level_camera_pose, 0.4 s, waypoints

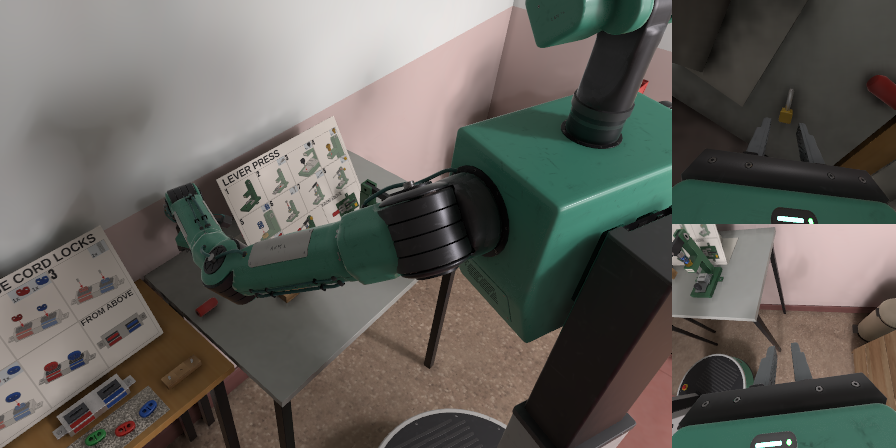R 663 875 1208, -59 74 31, 47 0 88, 21. L -348 1032 997, 4 99 10, -30 11 -95, 38. Base. Camera 1081, 0 68 74, 100 -1 0
R666719552441574531547500588021 L413758499504599510470511405038 B500500500

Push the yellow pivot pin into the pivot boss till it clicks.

L413767500504599510470511405038
